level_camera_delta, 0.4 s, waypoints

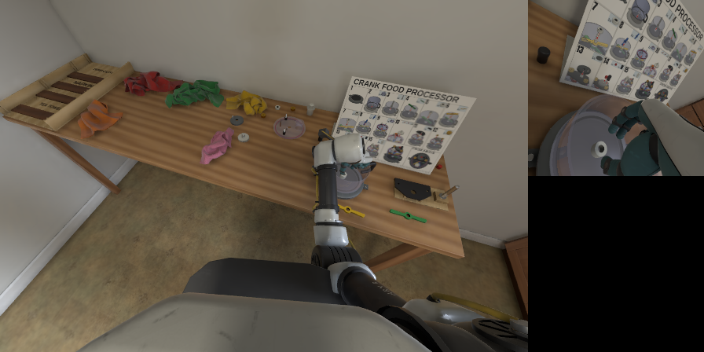R 309 602 445, 3 100 -2, 77 -1 64, 32, tips 15 23 124, 24 70 125, 6 71 125, -10 41 60, -22 40 55. Base. Head 4 56. Camera 687, 0 83 56, 100 0 0

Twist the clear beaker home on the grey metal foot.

R500447500502500504501t500499500i500500500m500500500r500500505l501499504 B500500500
